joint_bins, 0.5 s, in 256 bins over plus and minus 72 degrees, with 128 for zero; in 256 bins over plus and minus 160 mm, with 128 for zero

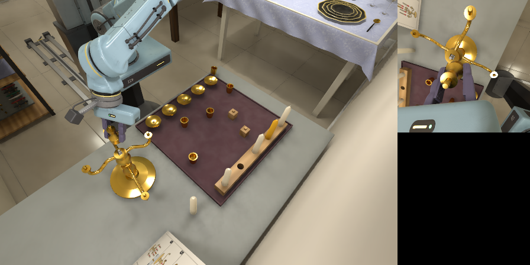R joints -17 57 -81 97 -100 -62 1, 553 -315 213, 20 -39 -90, -88 -48 1, 30. Torso joints 481. Camera 941 -390 684, -39 42 -82, 72 70 2

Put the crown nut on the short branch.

130 129 129 124 128 128 130 0 128
